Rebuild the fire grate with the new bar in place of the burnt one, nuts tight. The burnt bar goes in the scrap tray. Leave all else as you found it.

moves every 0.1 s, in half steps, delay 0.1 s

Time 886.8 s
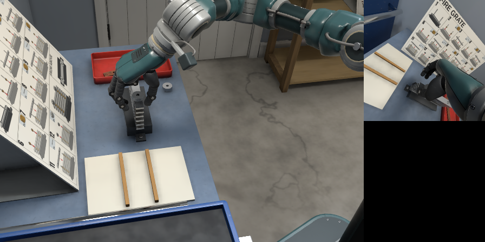C546 R486668429499600500402499478031t517524624i523571625m506570625r490540566l478539559e550648504

R501502551
R490504563
R482502554t499499500m498492499
R459500524i499494499m499495499
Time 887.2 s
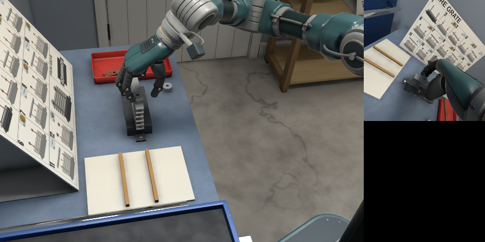C546 R485668439498600499402498478036t516524624i525577626m506572625r490540566l478539559e554660504

R448498489i499494499m500499500
R469496461i500499500
R497498448e478458493
R513498440e471508473
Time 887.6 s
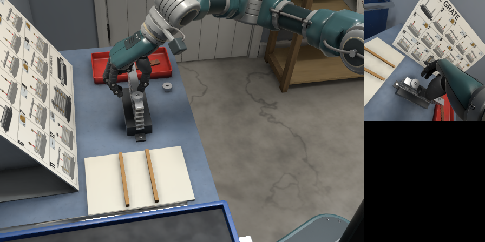C546 R478668437500600500402500479033t511522624i523570625m506570625r490540566l478539559e550647504

R523498443t508503500e477524475
R542498464t512509500e503506502
R555498497e522510517
R540496530t501501500e533534520
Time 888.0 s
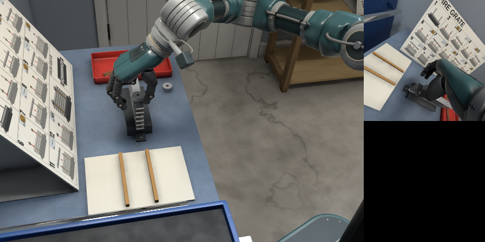C546 R484669429499600500402499478032t516523624i524570625m506570625r490540566l478539559e549650503

R510498550t499500500
R493502560t498499500
R486504562
R466502535m499492498
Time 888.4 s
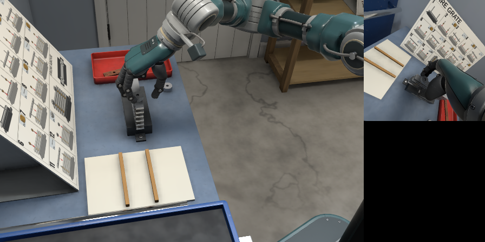C546 R486668437498600499403498478037t516523624i525576626m507574626r490540566l478539559e554661503

R446500502i498492499m500498499
R460496467i500498500
R493496452m500501500
R524496468e498472503
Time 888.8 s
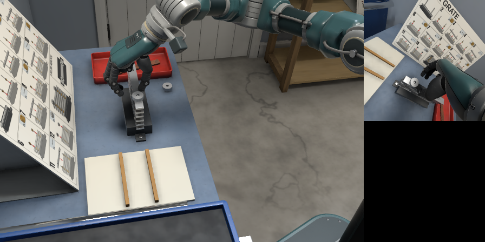C546 R478669438499600500402500479032t513522624i524570625m506570625r490540566l478539559e550649504

R537498488499492502500e512520504
R530500497500458500500t508503501
R513502500498420499500
R502500501498398499500t501501500
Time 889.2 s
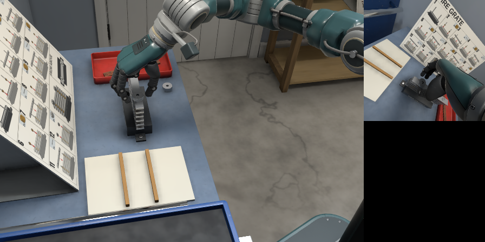C546 R483668435499600500409499460032t515523624i524570626m506570625r490540566l478539559e553656504

R500498500499398502500t499503500i500497500m500499501
R501496498499430502500t499506500i500494500m500496501
R503496500499470502500t499505500
Rt500505500i500494500m500494500
